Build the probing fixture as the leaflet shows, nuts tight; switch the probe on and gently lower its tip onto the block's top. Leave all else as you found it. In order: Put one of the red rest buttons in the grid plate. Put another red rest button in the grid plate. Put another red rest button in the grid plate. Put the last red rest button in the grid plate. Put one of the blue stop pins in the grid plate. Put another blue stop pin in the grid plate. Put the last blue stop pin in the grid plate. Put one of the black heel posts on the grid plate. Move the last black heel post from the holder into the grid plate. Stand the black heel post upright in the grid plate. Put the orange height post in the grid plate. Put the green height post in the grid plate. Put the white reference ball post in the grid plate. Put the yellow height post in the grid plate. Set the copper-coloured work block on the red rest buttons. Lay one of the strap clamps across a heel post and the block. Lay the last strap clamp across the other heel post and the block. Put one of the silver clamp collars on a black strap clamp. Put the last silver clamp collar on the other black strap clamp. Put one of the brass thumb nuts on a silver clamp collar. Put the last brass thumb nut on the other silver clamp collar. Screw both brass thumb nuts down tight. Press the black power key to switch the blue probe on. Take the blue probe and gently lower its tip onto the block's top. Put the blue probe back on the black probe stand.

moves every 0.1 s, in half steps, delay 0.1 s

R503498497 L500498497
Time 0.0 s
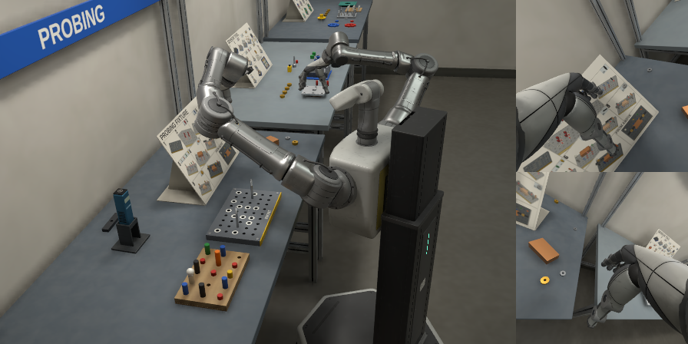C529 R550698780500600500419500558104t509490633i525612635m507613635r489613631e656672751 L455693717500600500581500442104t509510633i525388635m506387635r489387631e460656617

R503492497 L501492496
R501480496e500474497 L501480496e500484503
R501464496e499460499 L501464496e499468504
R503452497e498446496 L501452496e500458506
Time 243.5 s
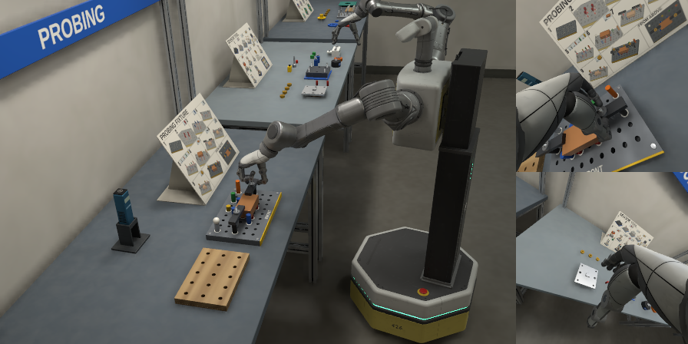C529 R599678883500600500411500546104t509490633i525612635m507613635r489613631e708652869 L485731643500600500597500478014t516471622i518428624m507453580r489457571e583644604

L492494503
L493494502
hold
Li500501500
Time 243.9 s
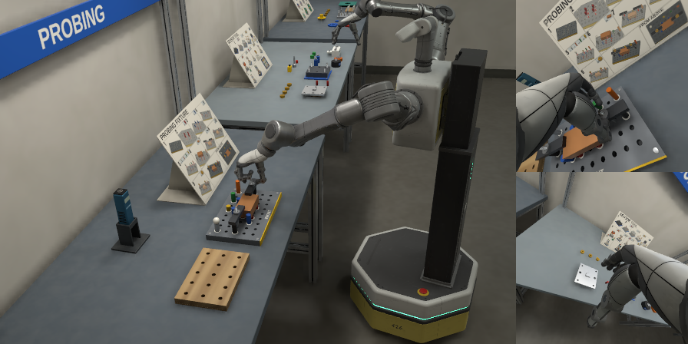C529 R599677883500600500411500546104t509490633i525612635m507613635r489613631e708652869 L484731644500600500597500478017t516472622i518426624m507453580r489457571e582645604

hold
L503496500
L503488500
L503480500
L503476500
L501476499
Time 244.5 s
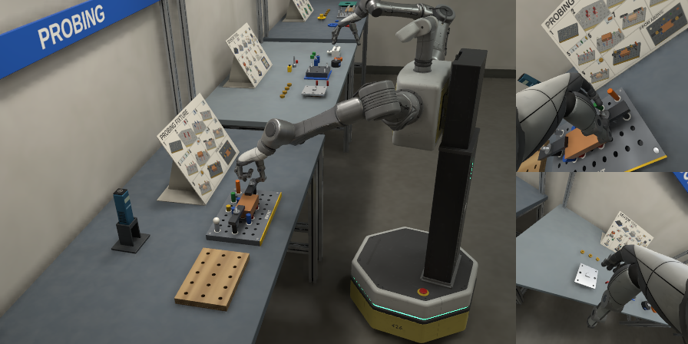C529 R599677883500600500411500546104t509490633i525612635m507613635r489613631e708652869 L484728644500600500597500478017t516473622i518426624m507453580r489457571e584643604

L501486499
hold
hold
Li499499500
L503498500t499503503i499495505m500500505
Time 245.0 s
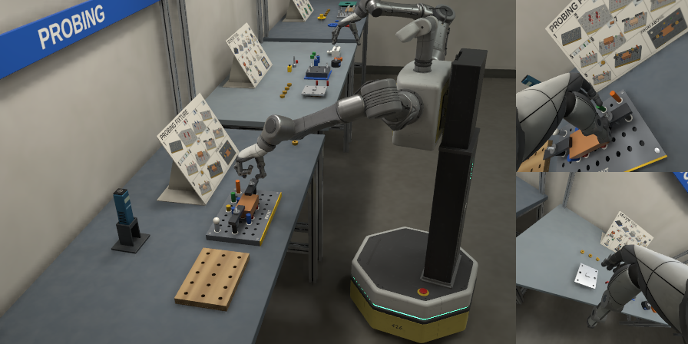C529 R599678883500600500411500546104t509490633i525612635m507613635r489613631e708652869 L484726644500600500597500478017t516473622i518426624m507453580r489457571e584643604

Lt497513510i501483511m499495524
Lt495527512i503471512m498472546
Lt494531508i505470506m499445548
Lt496525501i506483501m501442530
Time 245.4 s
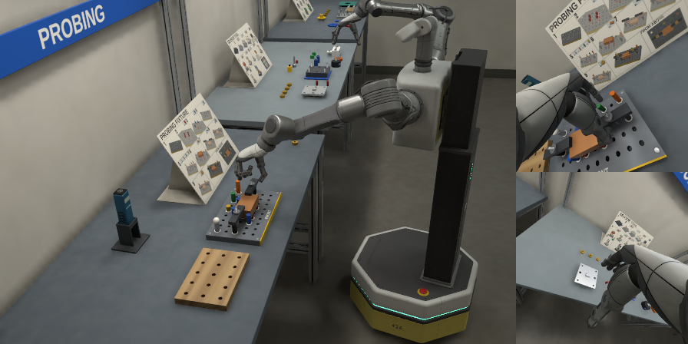C529 R599678883500600500411500546104t509490633i525612635m507613635r489613631e708652869 L484726644500600500597500478069t511497635i520396637m504429626r489457571e584643604

Li506491498m502464509
Li504497499m501482500
hold
L503498503500502500500t500498501i501499500m500501500
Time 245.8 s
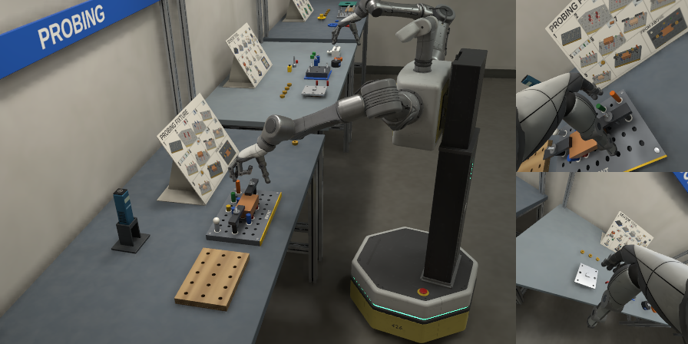C529 R599678883500600500411500546104t509490633i525612635m507613635r489613631e708652869 L484726644500600500597500478104t509510633i525391636m506389635r489457571e584643604

L508492518500506500500t501495501i500501500
L516488536500512500500t501493500i500503499m500506500
L526490561500522500500t501491500i500507499m500505500
L532494581500530500500t501493500i500504499m501506500
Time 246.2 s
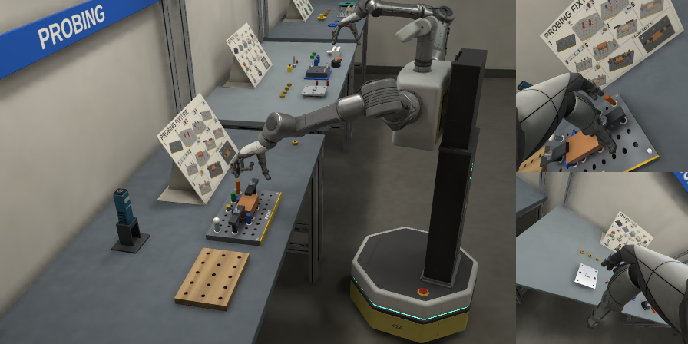C529 R599677883500600500411500546104t509490633i525612635m507613635r489613631e708652869 L487724652500600500595500468092t510503635i525395635m506394635r489457571e584643604

L537498593500534500500i500505500m501508500
L540498601500536500500t501497498i500506500
L542500603500538500500t501494500i500509500m500507500
L542504603501538499500t501491500i500510500m500508500
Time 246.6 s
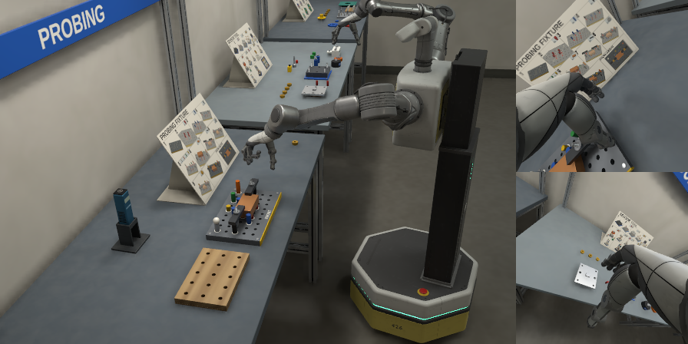C529 R600678883500600500411500546104t509490633i525612635m507613635r489613631e708652869 L495724673499600499583500444077t511496634i525403635m507403635r489457571e580647604

L542504603501538499500t502490500i500511500m500510500
L540504601501538499500t502489500i500511500m500511500
L540506601503538500500t502489500i500511500m500511500
L540508601503536500500t502490500i500505500m500505500
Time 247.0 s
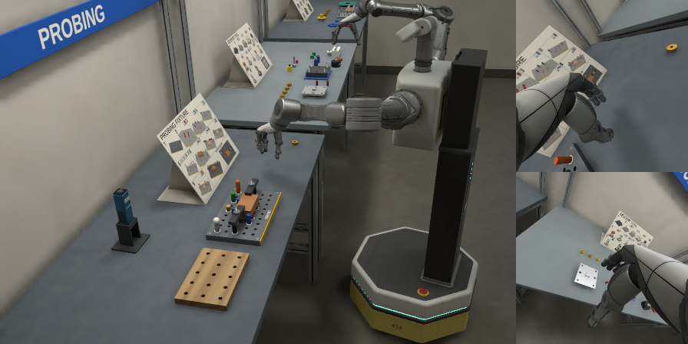C529 R599678883500600500411500546104t509490633i525612635m507613635r489613631e708652869 L504726696500600499563500422051t513483634i525417635m507416635r489457571e569658605

L542508603501536499500t500498500i500505500m500505500
L540508601500538500500t500498500m500503500e421566539
L540508601501538501500t500501500i500501500m500501500e423566546
L542510603503536500500t500494499i500502499m500503499r500499498e421568561
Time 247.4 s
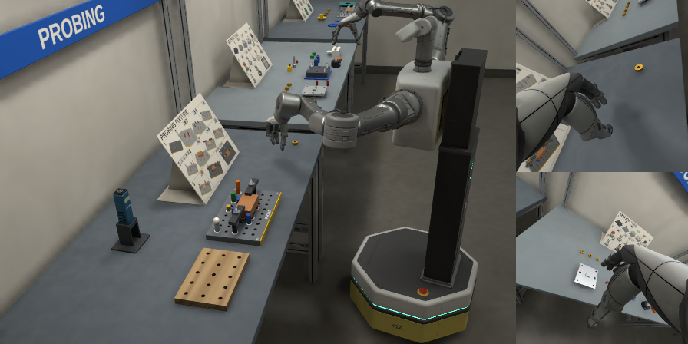C529 R599678883500600500411500546104t509490633i525612635m507613635r489613631e708652869 L512728719499600499539500408043t514479634i525421635m507420635r489457571e552672613

L540512601501536499500t500499500i500501500m500501500r500499500e423564568
L539512600500538500500t500498500
L542516600500536500500t500495500i500502501m500503500r500500499
L540520599503534500500t500500501i500499500m500501500r500501500
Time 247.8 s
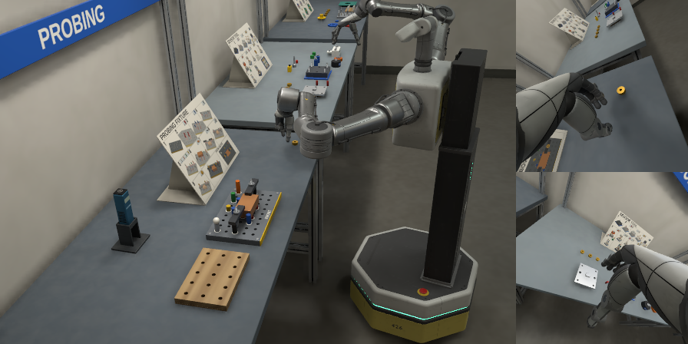C529 R599678883500600500411500546104t509490633i525612635m507613635r489613631e708652869 L521731741500600499512499401038t514476634i525422635m507422635r489456571e536686630

L537524590503534500500t500501500i500499500m500499500
L531528576503528500500
L521534546500518500500t500501500r500500501
L509534517
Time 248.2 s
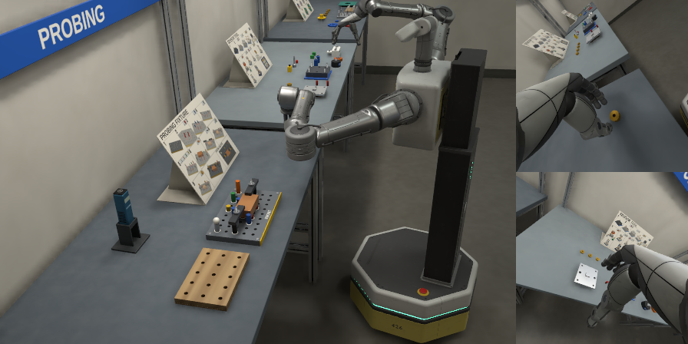C529 R599678883500600500411500546104t509490633i525612635m507613635r489613631e708652869 L528738758500600499491499400040t514477634i525421635m507421635r489457571e527695646

L503520503
L501506496503500500500
hold
hold
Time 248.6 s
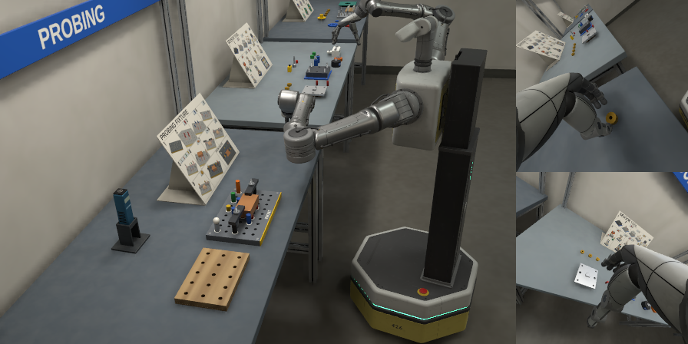C529 R600678883500600500411500546104t509490633i525612635m507613635r489613631e708652869 L528741758500600500490500400040t514477634i525421635m507421635r489457572e527697646

hold
hold
hold
L500498497
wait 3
L501510496
L501522496
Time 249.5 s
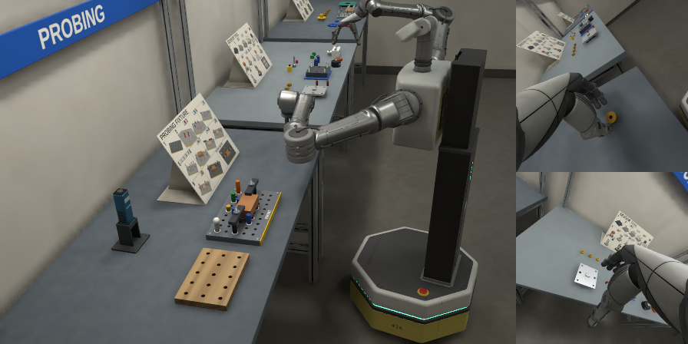C529 R600678883500600500411500546104t509490633i525612635m507613635r489613631e708652869 L528741758500600500490500400040t514477634i525421635m507421635r489457572e528698646

L501526496
L501522496
L501516499
L501508499
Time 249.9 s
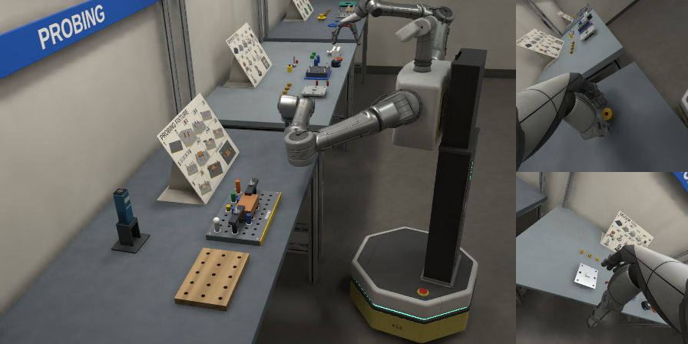C529 R599678883500600500411500546104t509490633i525612635m507613635r489613631e708652869 L528747758500600500490500400040t514477634i525421635m507421635r489457572e528701645

hold
hold
Lt500498500i500501500m500502500
Lt501495500i500505500m500505500
Lt501491500i500508500m500508500
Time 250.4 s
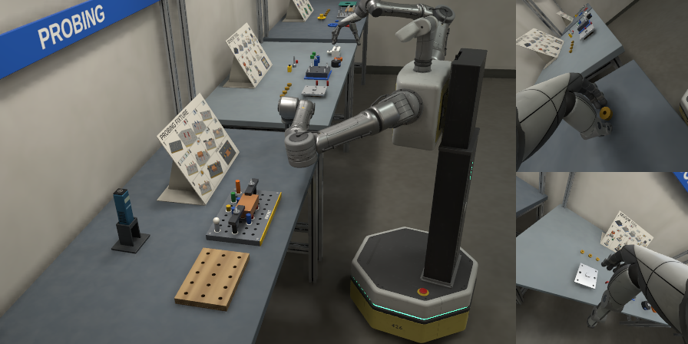C529 R600678883500600500411500546104t509490633i525612635m507613635r489613631e708652869 L528747758500600500490500400036t514475634i525423635m507423635r489457572e528701645

Lt502490500i500510500m500510500
Lt500498500i500501500m500501500
Lt500494498i500503499m500503499r500500498
Lt501489496i499505498m499504498r500500497
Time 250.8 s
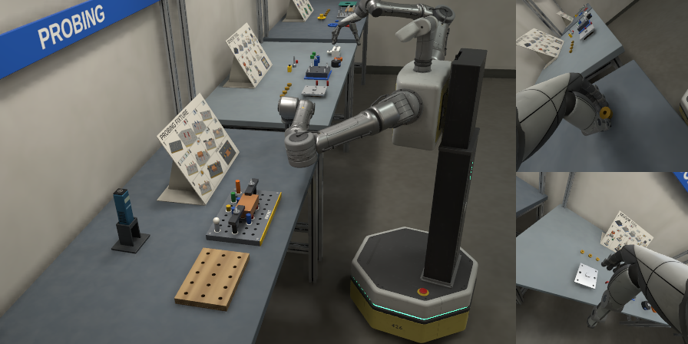C529 R600678883500600500411500546104t509490633i525612635m507613635r489613631e708652869 L528747758500600500490500400024t515469634i525429635m507429635r489457571e528701645

Lt501486496i499507498m499507498r500500497
Lt500489497i499507498r500500497
Lt500490498i499508498m500503499r500500497
Lt500492498i499507498m500502499r500500497
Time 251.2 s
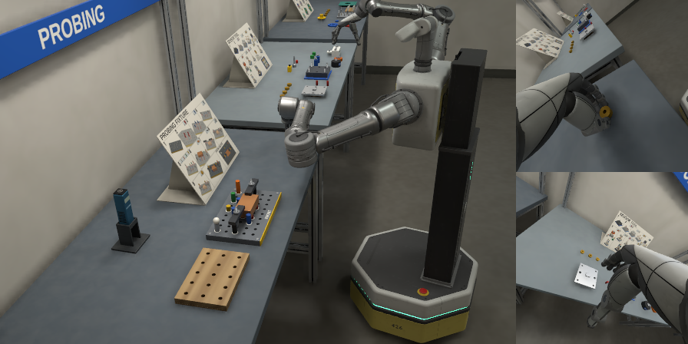C529 R599678883500600500411500546104t509490633i525612635m507613635r489613631e708652869 L528747758500600500490500400019t516466633i526429635m506433634r489457567e528701645

Lt500494499i499506499m500501500r500500497
Lt500494499r500499497
Lt500493498r500499497
Lt500492498i499507498m500502499r500499497
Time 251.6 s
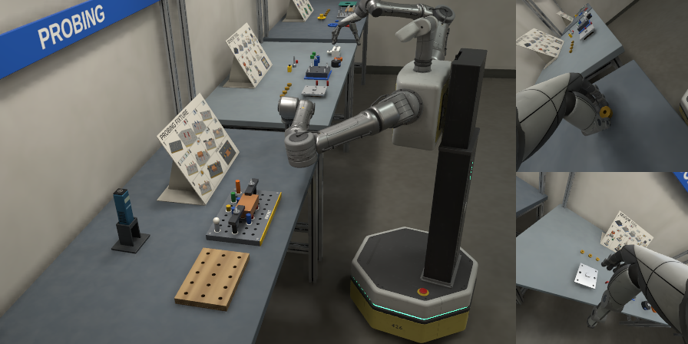C529 R600678883500600500411500546104t509490633i525612635m507613635r489613631e708652869 L528747758500600500490500400019t516466634i526429635m506433634r489456563e528701645

Lt500491498
Lt500492498r500499498
Lt500491498
L500488494t500491498r500498499
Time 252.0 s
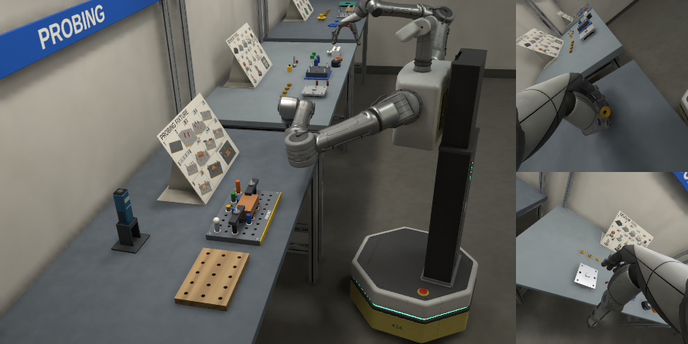C529 R599678883500600500411500546104t509490633i525612635m507613635r489613631e708652869 L528747758500600500490500400019t516466634i526430635m506433634r489455561e528701645

L496478486500498500500t499491498
L490472464500494500500t499491498
L480470442500490500500t499491498
L474468422500488500500t499491498
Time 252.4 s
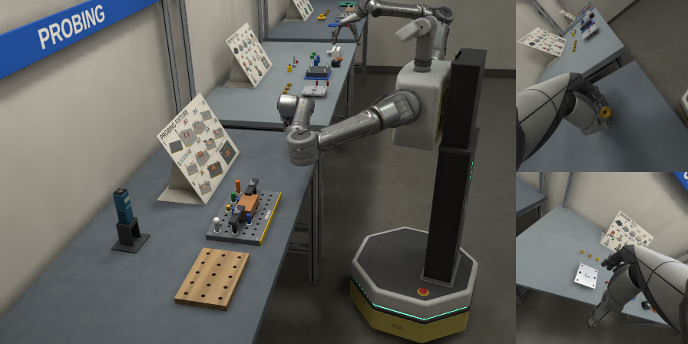C529 R599678883500600500411500546104t509490633i525612635m507613635r489613631e708652870 L525742751500600500495500400019t516466634i526430635m506433634r489453560e531695638

L470468411500486500500t499490497
L468472404500484500500t499490497
L468474404500484500500t499488496i499508498m501503499e557438428
L467476403499484499500t499488496i499509498e559430438
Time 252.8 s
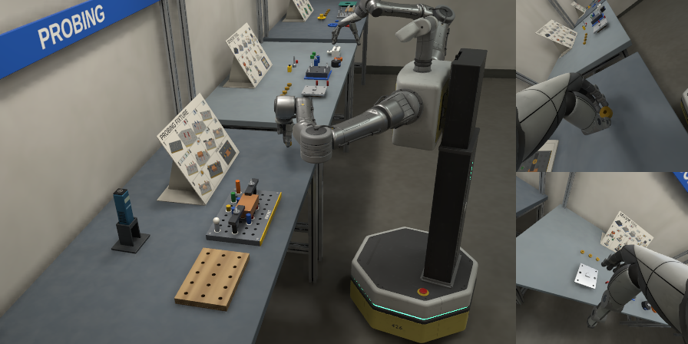C529 R599677883500600500411500546104t509490633i525612635m507613635r489613631e708652869 L518736730500600501506501400019t516466634i526429635m506433634r489453560e543683621

L467476403499484499500t499488496e562436443
L467476403499484499500t499490497i499508498e563438452
L467478403499484499500t499489497i498509498e560442460
L465480401500484500500t499490497i498508498
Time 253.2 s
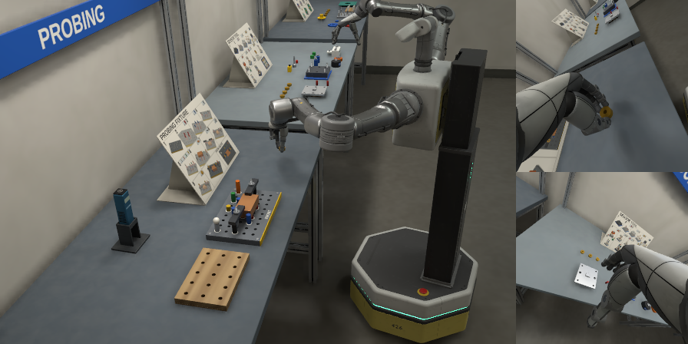C529 R600677883500600500411500546104t509490633i525612635m507613635r489613631e708652869 L511731712500600501517500401019t516466634i526430635m507433634r489453560e554671611

L467480403499484501500t499491498m500502500
L467480403497484500500t499492498i499507498m500501500
L468480401499484499500t499491498
L468480401499484499500t499489497i499508498m499503499
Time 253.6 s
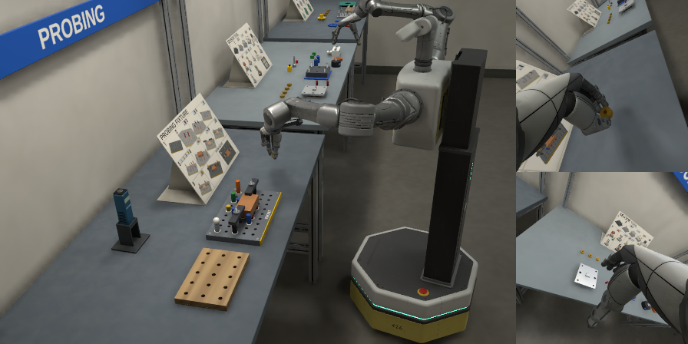C529 R599678883500600500411500546104t509490633i525612635m507613635r489613631e708652869 L503727687500600501530501405019t516466634i526430636m507433635r489453560e570655605

L467482403497484500500t499488497
L467482403499484501500t499487496i499509498m500504499
L467482403500484500500t499486496i498510497m500504499
L467482400499482499500t499491498i499508498m500502500
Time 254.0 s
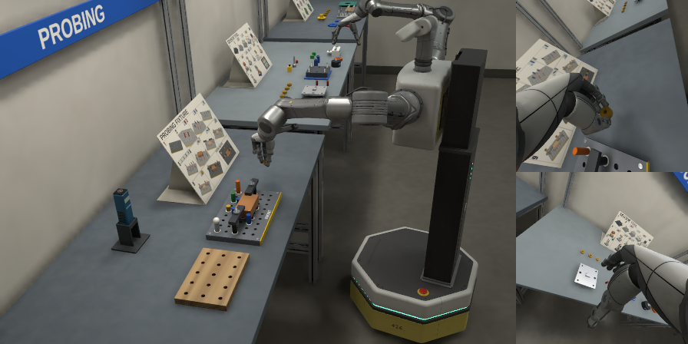C529 R599678883500600500411500546104t509490633i525612635m507613635r489613631e708652869 L495723666500600501542501409018t516466634i526430636m507433635r489453560e577648604

L467484400499482499500t499490497i498509497m500503499
L467484403499484501500t499490497i499508498m500502499
L467486403497484500500t499488497i498509498m500503499
L470486402497484500500t499486496m500503499
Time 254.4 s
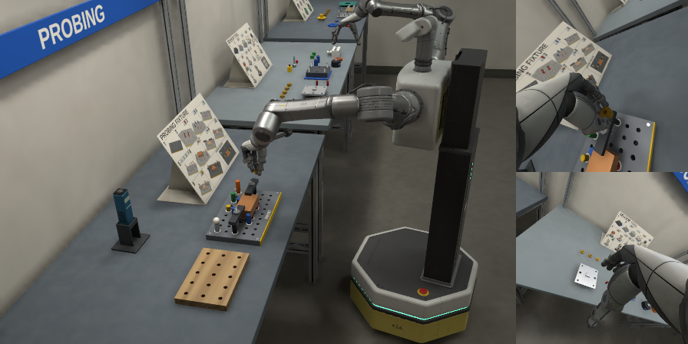C529 R599677883500600500411500546104t509490633i525612635m507613635r489613631e708652869 L487720644500600501553500415019t516466634i526430636m507434635r489453560e580647604

L467488403499484501500t499486496i498510497
L467488403500484500500t499486496
L468490404499484499500t499487496i499510497
L468492401497482500500t499487496i499509497
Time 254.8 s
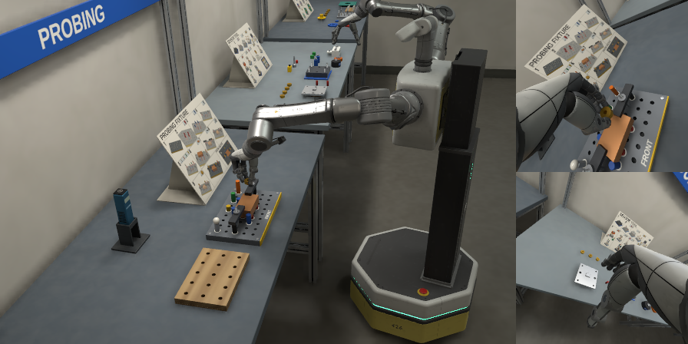C529 R599677883500600500411500546104t509490633i525612635m507613635r489613631e708652869 L479718623500600501563501422018t516466634i526430636m507434635r489453560e577649603

L467494403497482500500t499487496
L470500411497486500500t499487496
L475506423499488501500t499487496i498510497
L485516451499490501500t499486496m500504498
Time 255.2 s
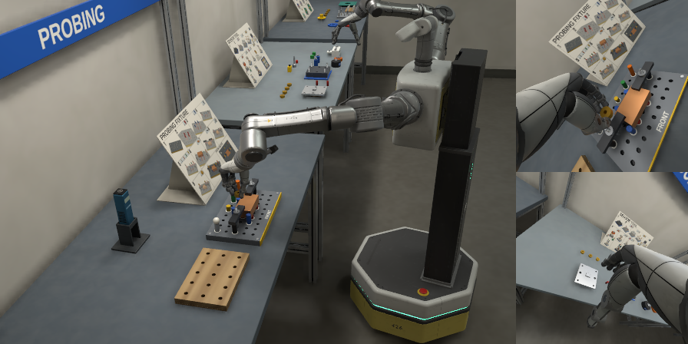C529 R599677883500600500411500546104t509490633i525612635m507613635r489613631e708652869 L473718603500600501571501430018t516466634i526430636m507434635r489453560e571656604

L495522476t499486496
L500514492t498489497i499509498m500503499
Lt498491497i499508498m500501500
Lt498491497
